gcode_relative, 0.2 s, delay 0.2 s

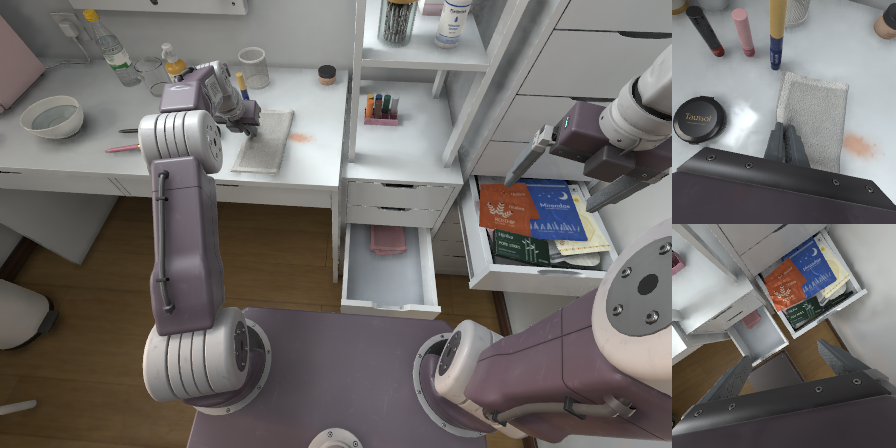R 324 -310 1004, 17 -6 -98, -34 -94 0, 110. L 675 300 774, 46 0 -89, -1 -100 0, 7. Camera 10 5 1375, 52 4 -85, 7 -100 0

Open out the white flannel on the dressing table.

T2 G91 G1 X0.0 Y-0.5 Z-0.1 A0.0 B0.0 C0.0 S5.7
